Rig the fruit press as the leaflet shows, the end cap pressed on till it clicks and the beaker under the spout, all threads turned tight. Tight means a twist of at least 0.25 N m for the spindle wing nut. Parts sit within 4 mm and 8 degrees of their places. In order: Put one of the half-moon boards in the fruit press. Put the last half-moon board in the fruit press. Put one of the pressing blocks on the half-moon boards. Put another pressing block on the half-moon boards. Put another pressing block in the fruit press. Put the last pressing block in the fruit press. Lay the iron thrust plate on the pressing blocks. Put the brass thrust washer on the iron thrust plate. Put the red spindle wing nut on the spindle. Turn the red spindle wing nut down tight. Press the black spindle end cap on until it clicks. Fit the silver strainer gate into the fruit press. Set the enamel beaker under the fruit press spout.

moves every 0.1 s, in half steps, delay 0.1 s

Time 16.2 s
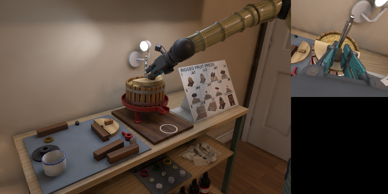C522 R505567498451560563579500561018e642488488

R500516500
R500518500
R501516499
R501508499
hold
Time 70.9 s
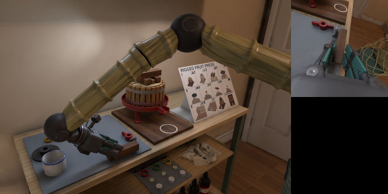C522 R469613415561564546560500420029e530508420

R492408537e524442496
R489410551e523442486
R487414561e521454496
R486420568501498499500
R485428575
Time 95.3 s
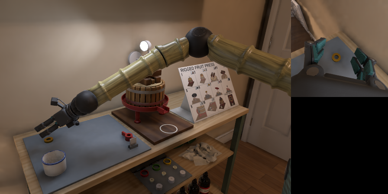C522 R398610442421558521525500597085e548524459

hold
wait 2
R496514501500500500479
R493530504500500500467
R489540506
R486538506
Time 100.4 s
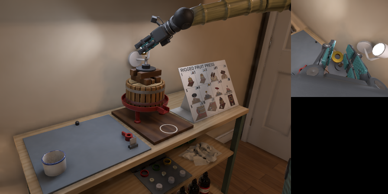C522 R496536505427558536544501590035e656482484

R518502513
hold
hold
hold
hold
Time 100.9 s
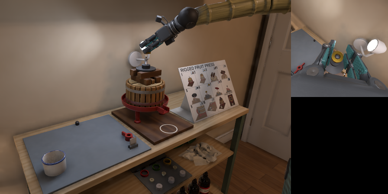C522 R498537507427559536545500589035e659483484

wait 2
R497506503
R493514507499500499500
R493518507
R497516503
R501516499
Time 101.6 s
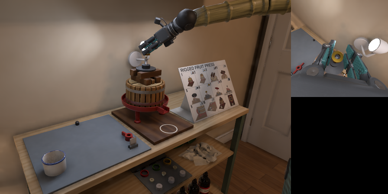C522 R497540508428559536545501589035e657484485

R500518497
R499522499
R499524499
R500526497
R500528497
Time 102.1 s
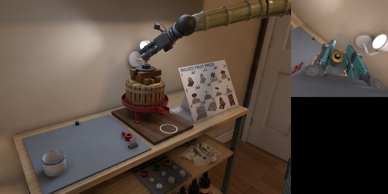C522 R497546508428559536545501589035e656486486

R499524499
R500518500
R501508499
hold
hold
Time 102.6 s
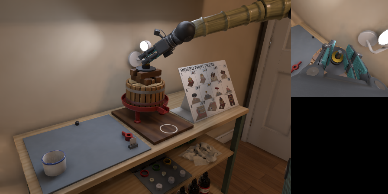C522 R498551508428559536545501589035e656487488

hold
R500500500500500500531
hold
hold
R499498499
hold
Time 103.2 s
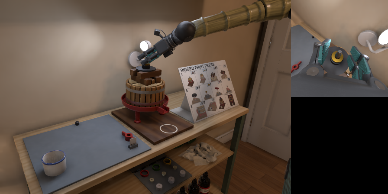C522 R498551508428559536545501589066e656487488

hold
hold
hold
R513486490
R525472474
R532466448
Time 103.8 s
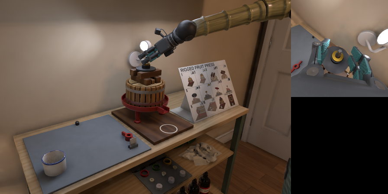C522 R499549507428559536545501589066e657487487

R528474421499502499504
R507502405499508496500
R486530401497510494506
R470552405496510493500
R466562412494510494504
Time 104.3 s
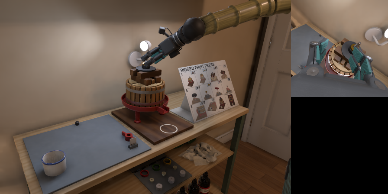C522 R501551482432562539551501586073e652479483

R464568422494510494500
R462574428497510494504
R460580429497510494500
R463584435496512496500
R464586442496512496500
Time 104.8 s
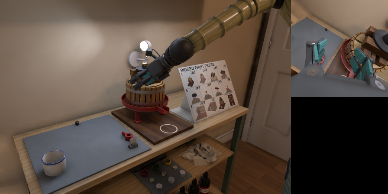C522 R491572462440567544560501580081e623478480

R466590449497510494500
R467594453497510494500
R472596458496510496500
R479598468496510496500
R484594479499508496500
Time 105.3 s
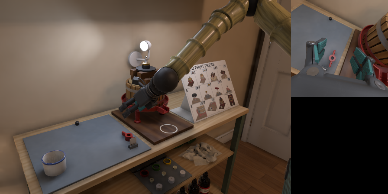C522 R483598450448571547568501573081e595488477

R491574486
R497552492500502500500
R500524497
hold
R500500500
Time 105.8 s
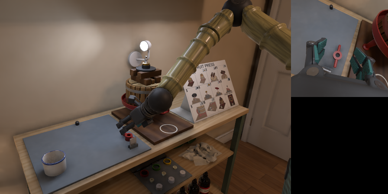C522 R481610448450572548570500572081e586495477

hold
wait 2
R499510504500500500479
R497524508500500500468
R496534510
R494536509
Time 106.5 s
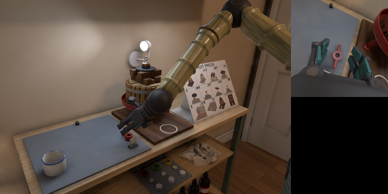C522 R481614450450572548570500572050e585498478

R494534506e484518501
R494528506
R496516501
hold
hold
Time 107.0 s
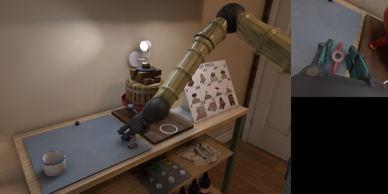C522 R480621451450572548570500572049e582502478

R501498499500500500473
hold
hold
hold
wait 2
R500480500
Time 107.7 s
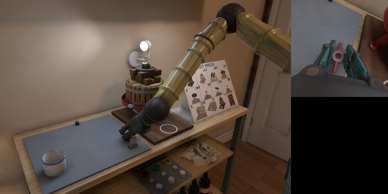C522 R480621451450572548570500572034e582502478

R500456500
R500428503500498500500
R503408508
R506400517500496500500
R507398521500492500500
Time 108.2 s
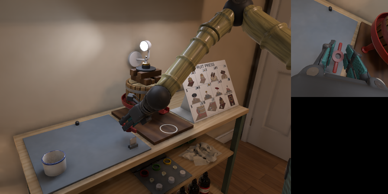C522 R480604452449572548569500573034e593489477

R509398528500490500500
R510400535500490500500
R513404541500490500500
R516406547500490500500
R516408552500490500500
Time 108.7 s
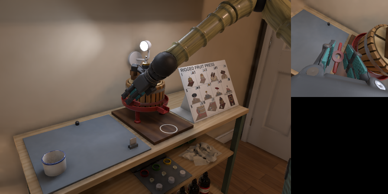C522 R483577462445572542561500579034e615478478

R517412557500490500500
R519418561500492500500
R520418565500492500500
R521422569501490499500
R523426573501490499500
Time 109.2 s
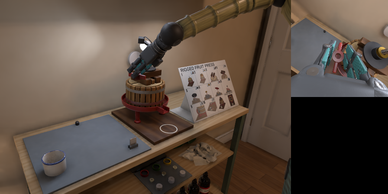C522 R488554478441572537554501584034e636476480

R524430575500492500500
R524436575500492500500
R524444578501492501500
R523456576501494501500
R519480561500496500500
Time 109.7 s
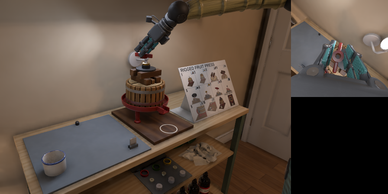C522 R494538497439572532547500588034e648480483

R511500540
R504506518
hold
hold
R500496497
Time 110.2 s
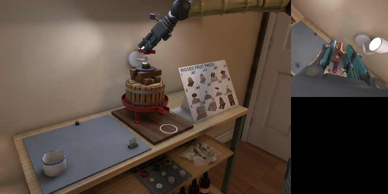C522 R497536507438572531545500589034e652484486

hold
hold
hold
R497506500500498500500
R496514504500496500500
R496516504
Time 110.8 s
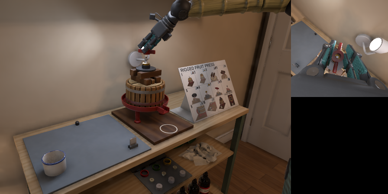C522 R497537508438572531545500590034e652484486

R499514501
R500514497
R500514497
R500514500
R500514500
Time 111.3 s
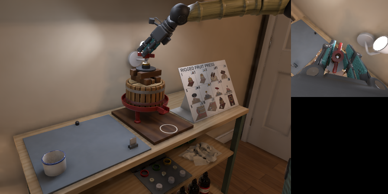C522 R496542508438572530544500590034e652486487

R500514497
R500510497
R499506499
hold
hold
R500506500501514499500
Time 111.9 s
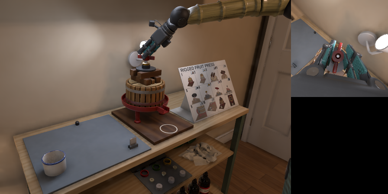C522 R496544508437572530544500590034e652486487

R500506500501526499500
R499506501500532500500
R499504501499534499500
R499504501499534499500
R500504500500534500500
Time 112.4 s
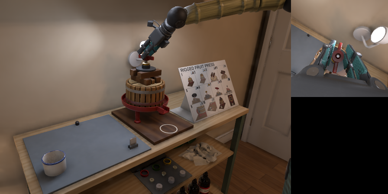C522 R497544508448572545565500576034e644477481

R500504500500534500500
R500504500500534500500
R500504500500534500500
R500504500500534500500
R500504500500534500500
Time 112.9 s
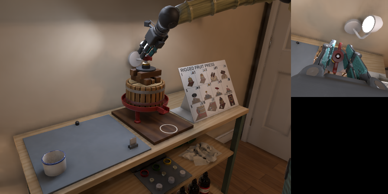C522 R497544509464572560586500552034e632470475

R500504500500534500500
R500504500500532500500
R500504500500528500540
R500504500500518500540
R500504500500506500540
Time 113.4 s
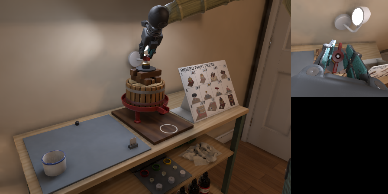C522 R497545509483572567597499526040e622466470

R500500500500502500525
R501498499
hold
hold
hold
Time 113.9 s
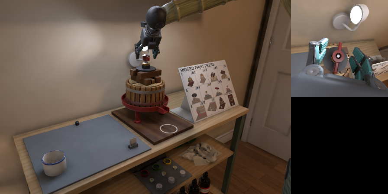C522 R497545509484572567597499524075e621466469

R499500499493500499500
R499500496486500497500
R500498494477500494500
R500500494470500493500
R499502493466500492500
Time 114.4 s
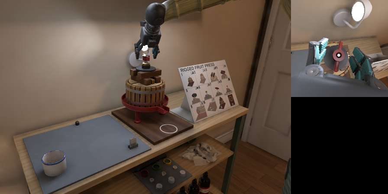C522 R497545508486581557597500524075e622469473

R499502493463500492500
R499502493463500492500
R500506492462500490500
R499508490462500490500
R497508492463500492500
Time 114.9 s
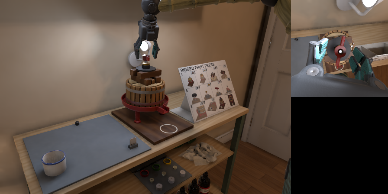C522 R497546506494596526597500524075e619478479

R499510490463500492500
R499510484466498492500
R497506455480494494500
R491502424493488499500
R469498424500482500500
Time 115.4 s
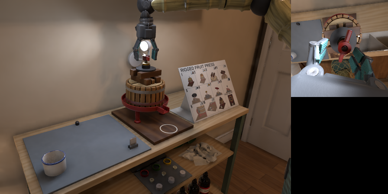C522 R496548499500600500596500528075e615483482

R440498452500480500500
R425504504499482499500
R432506548499482499500
R448502575500484500500
R468502586501486501500
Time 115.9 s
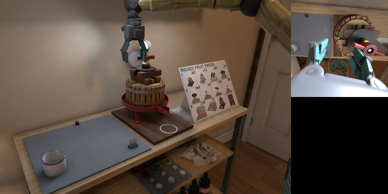C522 R481548497501600499590500544075e598488479

R498502588501482501500
R530502578501480501500
R561500535501480501500
R581500487501482501500
R579498452501484501500
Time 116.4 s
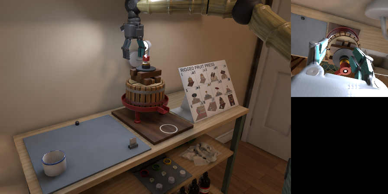C522 R487549513500600499581500559075e606491484

R569496433500486500500
R553498421500488500500
R537500415499486499500
R501498419499482499500
R462500434499480499500
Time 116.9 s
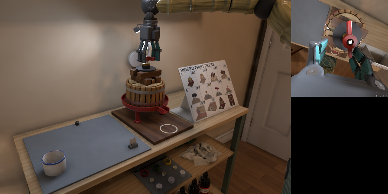C522 R502549494499600500572500570075e621486485

R429502469499480499500
R415502512499484499500
R420502544499486499500
R432502562500484500500
R461502577501482501500
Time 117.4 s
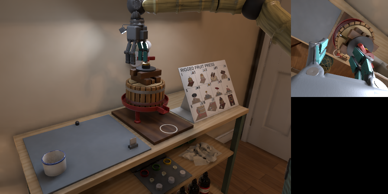C522 R483549494501600499559500581075e600491481

R496502578501480501500
R543500556501480501500
R578500524501482501500
R593498491501486501500
R592498470500486500500
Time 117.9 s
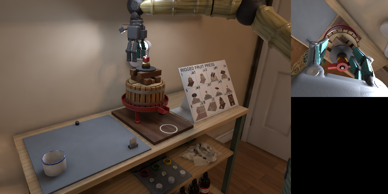C522 R491550508500600500544500590074e612493487

R582498452500486500500
R569500439499486499500e575498512
R535500428499484499500e537498506
R493500425499480499500e493494496
R446500444500480497500e448494487
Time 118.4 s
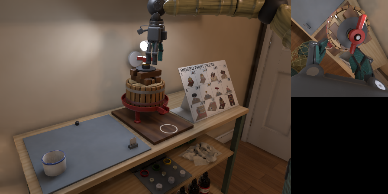C522 R507550493499600500530500595075e627491489

R416500473500482497500
R405502505499484499500
R411502527499484501500
R434502553499484501500
R464502568501480501500
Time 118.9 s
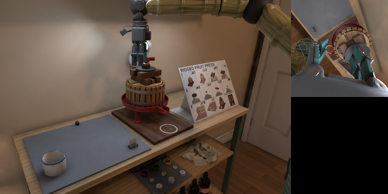C522 R486550492501600499513501599075e604494485

R516502566501480501500
R562500553501482501500
R591498534501486501500
R596498514501486501500
R596498494500486500500
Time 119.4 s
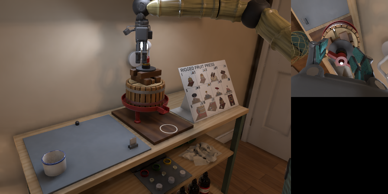C522 R497550505500600500497500600075e619497491

R588500474499486499500
R561500450499484499500
R524500431499480499500
R473500428500480497500
R435498441500484497500
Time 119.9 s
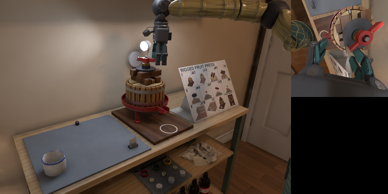C522 R512551494500600500480500598075e631496492

R411500462499484499500
R408502485499484501500
R418502517499482501500
R439502547500480500500
R486502565501480501500
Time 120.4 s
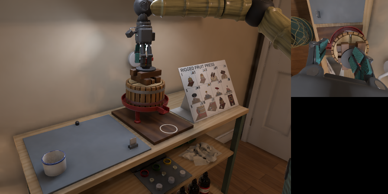C522 R490551491501600499465501594074e609496488

R534502573501482501500
R570500569501486501500
R581500555501488501500
R584500535500488500500
R584498521500486500500
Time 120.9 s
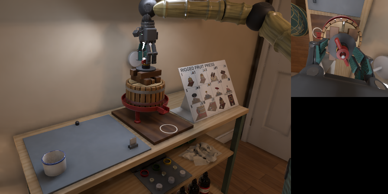C522 R501551507500600500452500588075e620500492

R566498504500488500500
R544498496500492500508
R511498503
R486498514500498497520e479506501
R460498520
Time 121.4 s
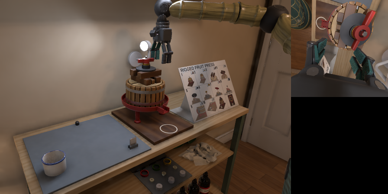C522 R515551510499600500444500583086e633502495

R443496517
R439496493
R443498472
R456498470
R472500480
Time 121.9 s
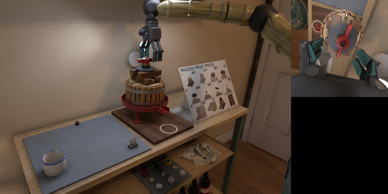C522 R501550509501600500444501583095e618501492

R487500490
R496500496
hold
hold
hold
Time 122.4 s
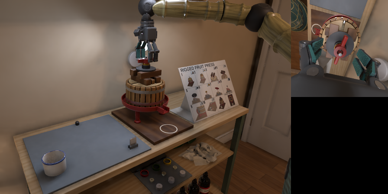C522 R498551507500600500444500583095e617500492

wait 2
R500498500500500500489
hold
R499500499
R499500499
R499500499500500500488
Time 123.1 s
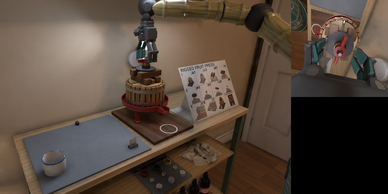C522 R498551507500600500444500583084e617500492

hold
hold
hold
R500498500500500500488
hold
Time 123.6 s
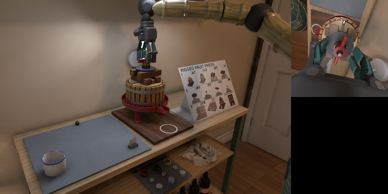C522 R498551507500600500444500583069e617501492

hold
hold
R499500499500500500463
hold
hold
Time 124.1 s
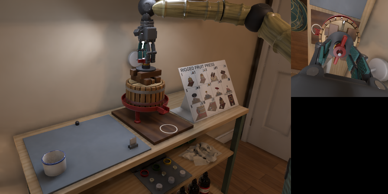C522 R498551508500600500444500583037e617501492

hold
hold
R500498500500500500491
R500498500500510500500
R499498499500528500500
R499498499500550500500
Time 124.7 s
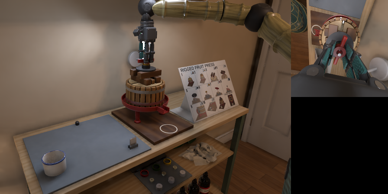C522 R498551508500600500452501588031e617500492

R500498500500570500500
R500500500500584500500
R500500500501590499500
R500500500501592499500
R500498500503592500500
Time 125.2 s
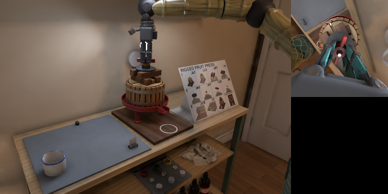C522 R498551507500600499528501596031e616495489

R500498500503582500500
R500498500500568500500
R500498500500552500500
R500498500501540499500
R501498499501532499500
